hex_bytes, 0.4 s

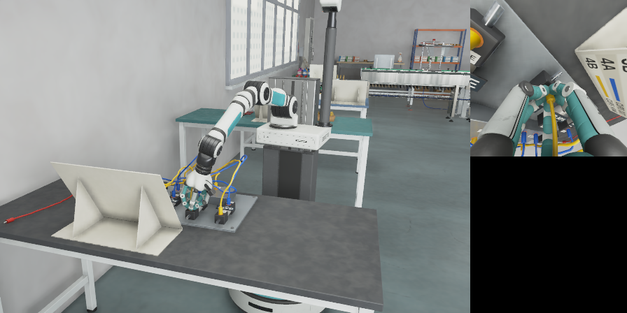R -159 616 1395, -29 95 7, -88 -30 37, 10, tips 0 -10 144, 11 -4 146, 9 11 145, -9 11 145, -11 -3 145. Base. Camera 1499, 0 29 96, 100 -1 0

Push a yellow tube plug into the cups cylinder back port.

8078157C0800800800F0E8007C38318627E086A83A84B8587CD84B8587AD7E185E800800800
